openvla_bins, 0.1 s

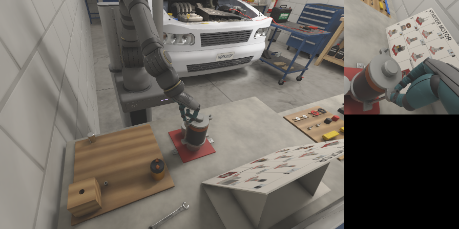R 55 17 556, -4 74 67, 92 29 -26, 0, tips 13 30 104, 13 48 105, 6 37 54. Base. Camera 1379, 4 -74 -67

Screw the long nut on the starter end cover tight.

128 128 128 127 144 143 1 128 128 128 128 128 128 128 128 128 128 128 128
